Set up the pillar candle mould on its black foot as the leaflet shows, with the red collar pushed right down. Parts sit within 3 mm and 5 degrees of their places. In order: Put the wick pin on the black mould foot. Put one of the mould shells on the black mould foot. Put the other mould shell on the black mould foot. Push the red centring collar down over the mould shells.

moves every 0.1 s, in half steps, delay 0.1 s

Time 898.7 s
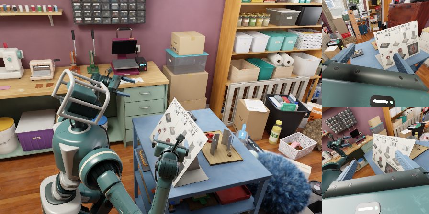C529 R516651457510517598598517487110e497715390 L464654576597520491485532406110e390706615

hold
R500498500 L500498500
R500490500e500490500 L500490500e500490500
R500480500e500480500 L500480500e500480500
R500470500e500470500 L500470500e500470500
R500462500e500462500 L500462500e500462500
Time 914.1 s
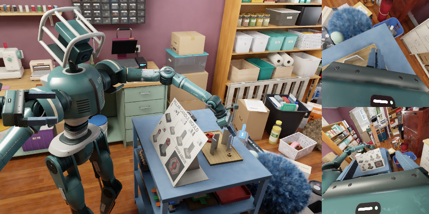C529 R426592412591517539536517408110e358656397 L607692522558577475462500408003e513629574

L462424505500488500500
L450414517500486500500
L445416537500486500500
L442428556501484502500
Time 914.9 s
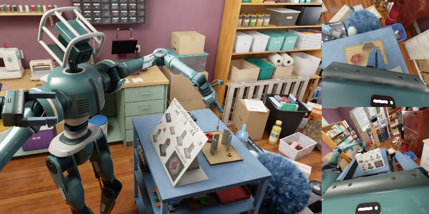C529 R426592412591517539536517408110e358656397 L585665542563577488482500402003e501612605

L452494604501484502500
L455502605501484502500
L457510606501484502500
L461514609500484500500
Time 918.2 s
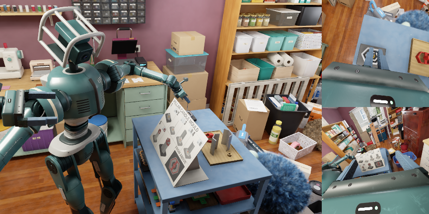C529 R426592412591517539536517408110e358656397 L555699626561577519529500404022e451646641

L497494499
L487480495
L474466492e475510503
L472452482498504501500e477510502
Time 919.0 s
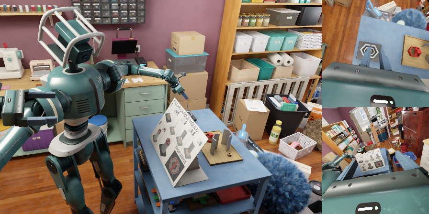C529 R426592412591517539536517408110e358656397 L551686615560579513522500402024e452645641

L536492393500524509540
L538496394500524509540
L536500394499524507540
L538504394499524507540
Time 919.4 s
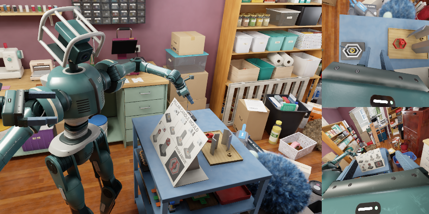C529 R426592412591517539536517408110e358656397 L558684593556583503504501400039e470635636

L538506394499522507540
L538510394500524509540
L538510394500524509540
L539512395500524509532
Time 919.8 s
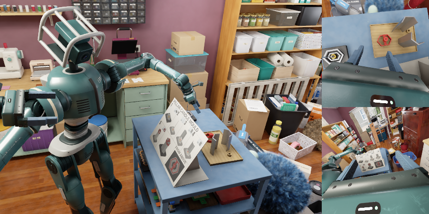C529 R426592412591517539536517408110e358656397 L566686571551586494487500401075e488625624

L537512396501524506500
L538514398501524506500
L539518400501524506500
L540522402502522508500
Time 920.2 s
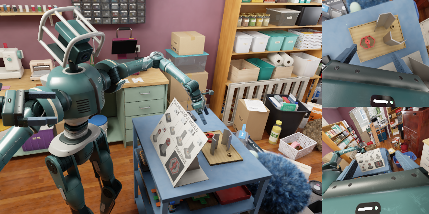C529 R426592412591517539536517408110e358656397 L575690549544589486470500404102e502620606

L537524410503522505500
L529524431502518504500
L520522458501512502500
L511512481
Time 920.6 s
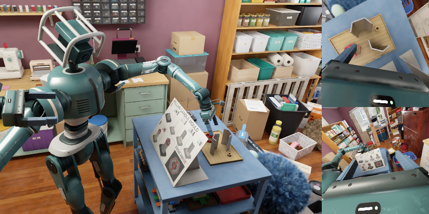C529 R426592411591517539536517408110e358656397 L582695532537591482457499410102e509623591

L504504494500502500500
hold
hold
hold
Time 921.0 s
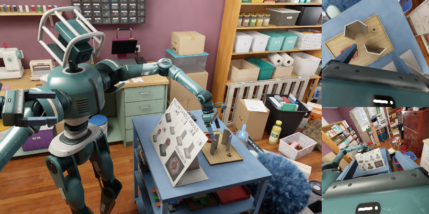C529 R426592412591517539536517408110e358656397 L583696530537591481455499410102e510624590

hold
L502498504
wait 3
L505518497
L513534494
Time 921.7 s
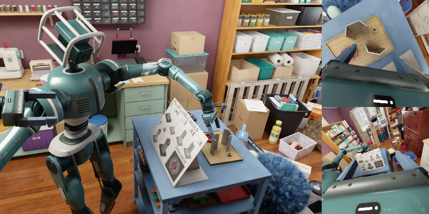C529 R426592412591517539536517408110e358656397 L583696531537591481456499410102e510624589

L515546491
L515544491
L513540494
L511534495
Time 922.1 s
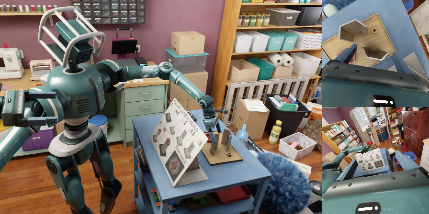C529 R426592412591517539536517408110e358656397 L586705529537591481456499410102e512630584

L509528496
L506522495
L505514497
hold
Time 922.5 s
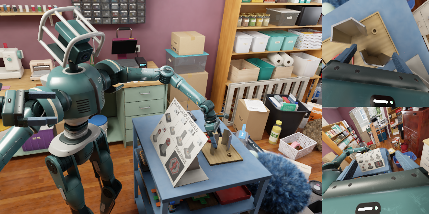C529 R426592412591517539536517408110e358656397 L588711528537591481456499410102e512633581

hold
L498500501500500500460
L500500500500500500460
L500500500500500500460
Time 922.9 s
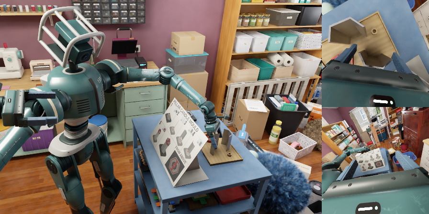C529 R426592412591517539536517408110e358656397 L588711528537591481456499410093e512633581

L500500500500500500460
L500500500500500500460
L500500500500500500490
L500496500502500499490
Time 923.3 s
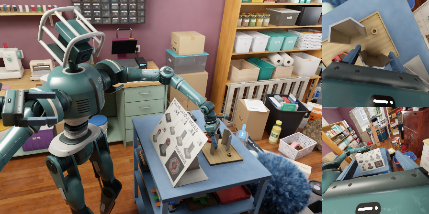C529 R426592412591517539536517408110e358656397 L588711528537591481456499410080e512633581

L500482500502500499490
L500468500500500500500
L500462500
L500468500
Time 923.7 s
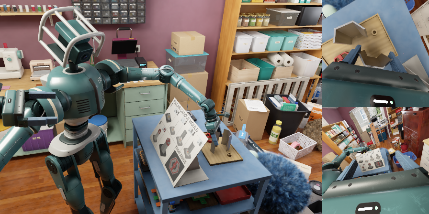C529 R426592412591517539536517408110e358656397 L588706528537591481456500410079e512630582

L500480500
hold
hold
hold
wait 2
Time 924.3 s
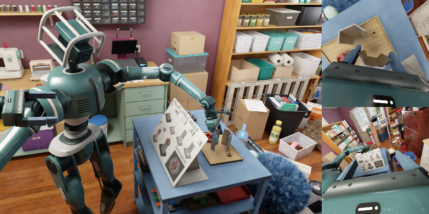C529 R426592412591517539536517408110e358656397 L588703528537591481456500410079e512629583

hold
L499500498
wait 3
L489482519500494500500
L477464540500488500500
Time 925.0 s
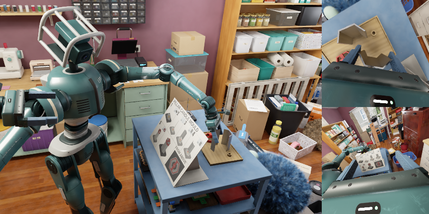C529 R426592412591517539536517408110e358656397 L587703529537591482457500410079e512628584

L462452564500480500500e474456576
L448454582500476500500e465458590
L443456591499474503500
L443460595499474503500
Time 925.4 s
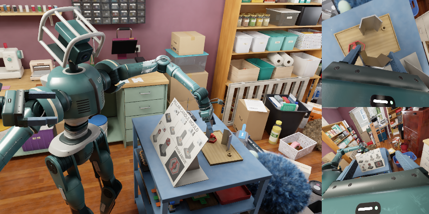C529 R426592412591517539536517408110e358656397 L578693545540591488472500404079e504620602

L444466597501474502500
L443468600501474502500e438520589
L446470601500474500500
L448472604500474500500
